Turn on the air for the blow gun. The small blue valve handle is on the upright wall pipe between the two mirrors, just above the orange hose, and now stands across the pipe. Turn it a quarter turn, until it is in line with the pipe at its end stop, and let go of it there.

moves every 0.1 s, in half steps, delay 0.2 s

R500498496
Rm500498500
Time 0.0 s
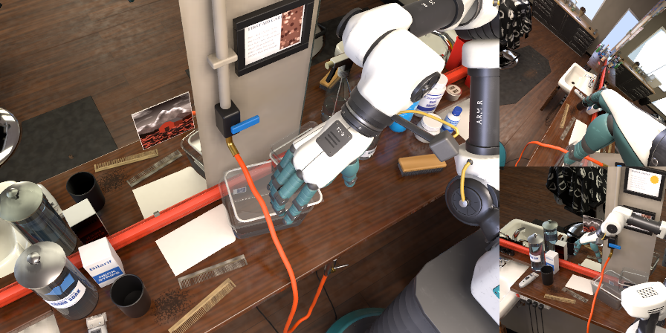C556 R531640333500600500414500450096t515488623i521606624m504606625r487607622l472604602e604608402

Ri498500500m500481499r500489501l500498501
Ri496500500m500456485r500458494l502476507
Ri495500500m502444462r502436467l506446496
Rm502458456r503448447l507438468
Ri498500500m502481468r502475456l504461454
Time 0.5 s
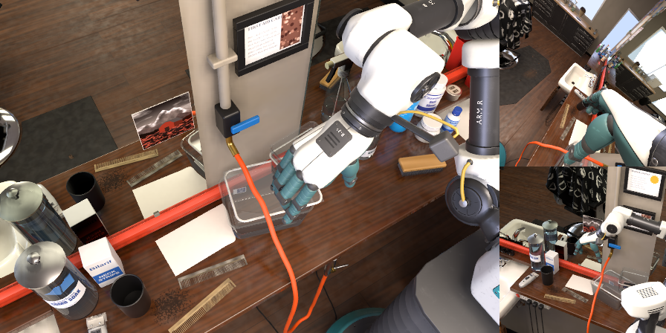C556 R531640333500600500414500450086t515488623i518605624m504574618r487579620l473590608e604608402

Rl502488462
Rm500499493
Rt500501500i499499500m500500495r500501495l501501494
R498496486494500499500t500511501i499489501
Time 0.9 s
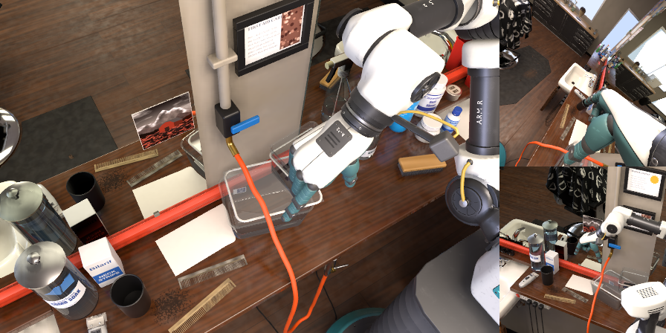C556 R531640333500600500414500450072t515488623i516605624m506543579r490539571l478539563e604608402

R496494469484500496500t500514501l500500499
R492490451474502493500t500515501i500485501
R488488440466502491500t500513500i500487500
R486484436463504492500t499513500i500487500
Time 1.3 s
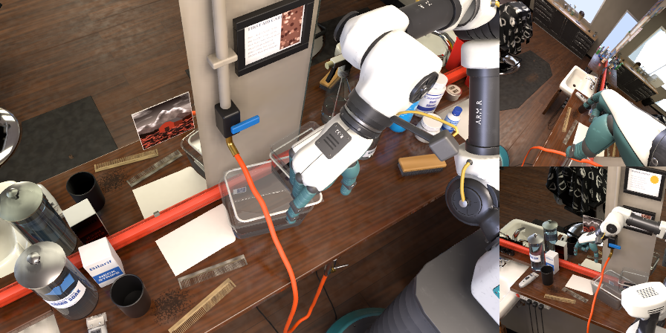C556 R530639329501600493414498450055t515499624i515595625m506544574r490540567l479539560e603608402

R485482438462506491500t500512500i500489500
R482480443462508491500t500514499i501488499m500500499r500500498l500500499
R482478448461508489500t500503500i500496500m501500500r500500499l501500500
R480476451463510490500t500502500i500495500
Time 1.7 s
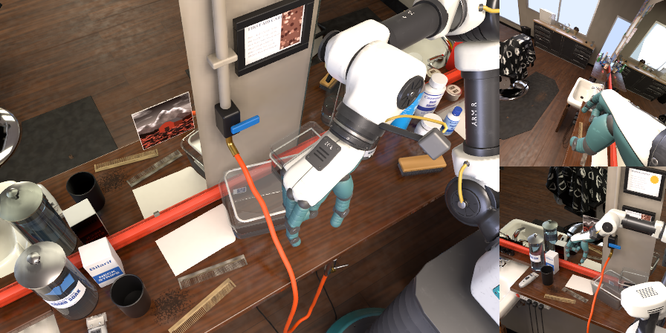C556 R528636317506595469412491454032t515514624i515579625m506544574r490540566l479539560e600608400

R478474455464510488500t500498501i500502501m500500501r500500501l500500501
R477474458464512488500t500499500
R472474463464512488500
R469474468466514487500
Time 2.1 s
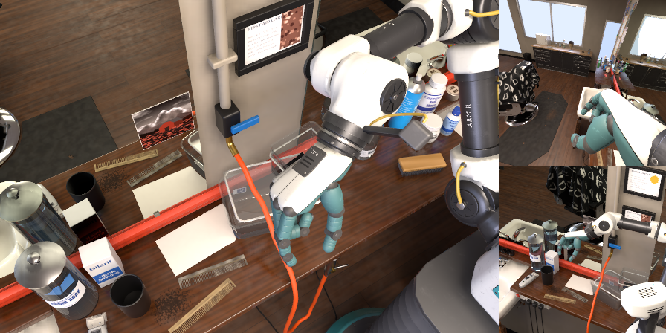C556 R523631308510584446408487463027t515517625i515575626m507543574r490540566l479539560e595608400

R467476472466516487500
R466476475466518487500
R464476479466518487500
R465478484471516487500
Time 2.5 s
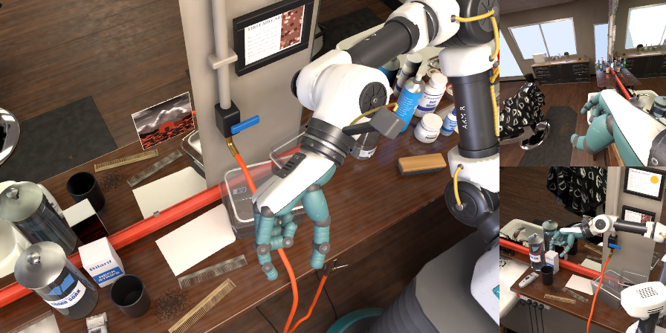C556 R517626301511568428404488475028t515517624i515576626m506543575r490540566l478539560e591609399

R472484490477514488500
R483490493486508493500
R494494495
hold
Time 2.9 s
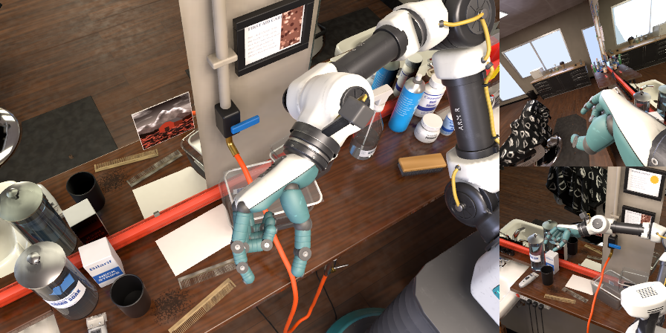C556 R511623299508553416401493486028t515517624i515576626m506543575r490540566l478539560e588610398

hold
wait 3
R501496494
R502494492
hold
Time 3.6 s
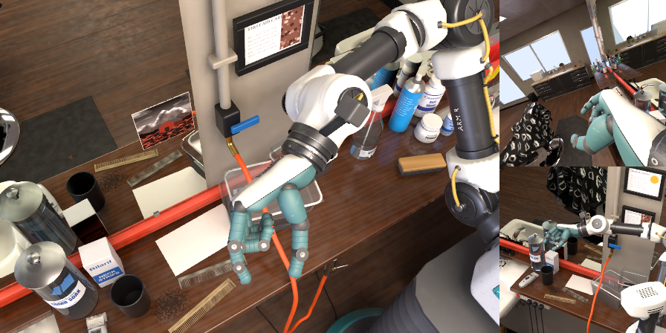C556 R510622299508552415401493487028t515517624i515576626m506543575r490540566l478539560e588610398

hold
hold
hold
hold
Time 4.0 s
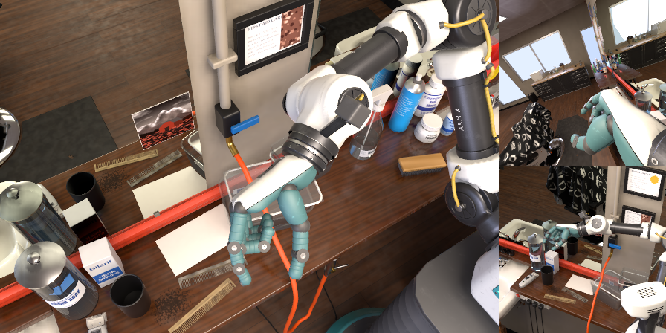C556 R510622298508552415401493487028t515517624i515576626m506543575r490540566l478539560e588610398

R502494496496502498500
R501490494491504495500
R500484491485508490500
R499478488479512484500
R495470488472516481500
R492466489466518475500
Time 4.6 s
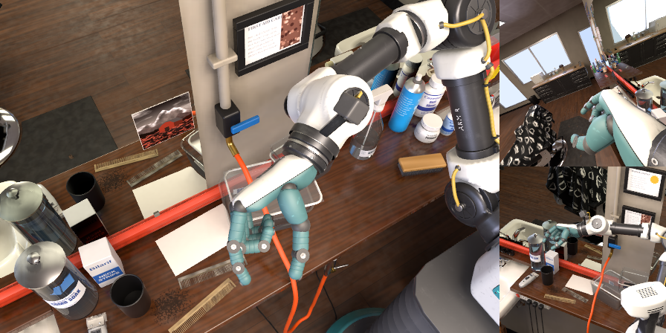C556 R510621297507547412401496490028t515517624i515576626m506543575r490540566l478539560e588610398

R488466494459524470500
R483466498453528464500
R477470506449532460500
R470476514446536456500
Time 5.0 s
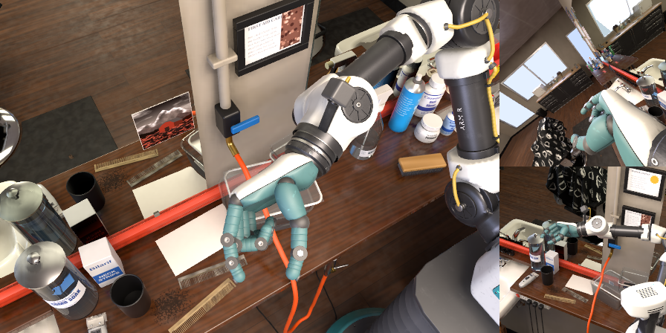C556 R508614296501526404401510501028t515517624i515576626m506543575r490540566l478539560e589609398

R464486522443542450500
R459500531442546447500
R457518543442550443500
R457536557441554440500
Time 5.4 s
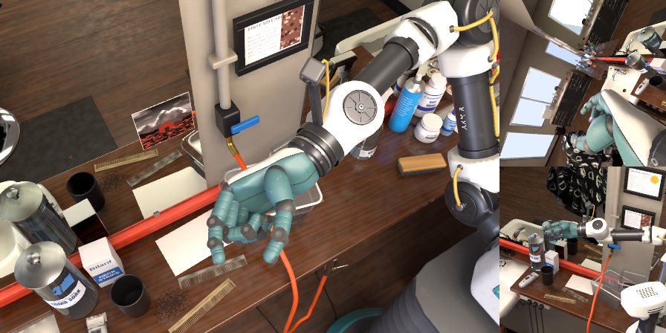C556 R502608299481493402410541515028t515517624i515576626m506543575r490540566l478539560e591609398

R461554570442560438500
R467572582445566437500
R474588597446574438500
R485600612448582439500
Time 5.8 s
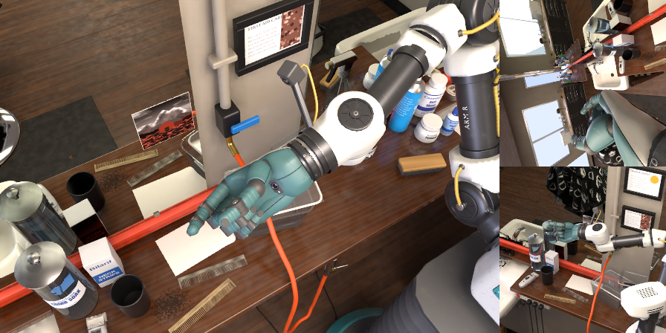C556 R492614311442472423440578517028t515517624i515576626m506543575r490540566l478539560e593608398

R498602621453588444500
R511598623461588450500
R523590620468588457500
R536580613475584462500
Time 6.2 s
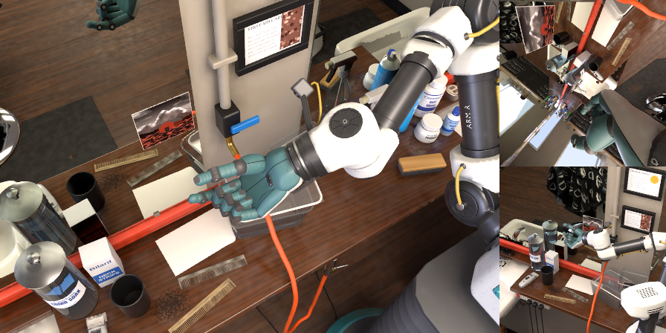C556 R487632334405484473482598505028t515517624i515576626m506543575r490540566l478539560e594608398

R545568604481582467500
R554558591485576472500
R556546579490572477500
R557538568494564481500
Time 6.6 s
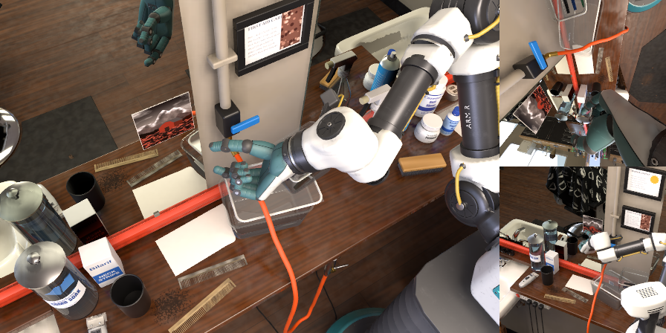C556 R493650359405509528506599489028t515517624i515576626m506543575r490540566l478539560e594608398

R556528556498556483500
R553522546499548484500
R547514536500542487500
R539510525503534490500
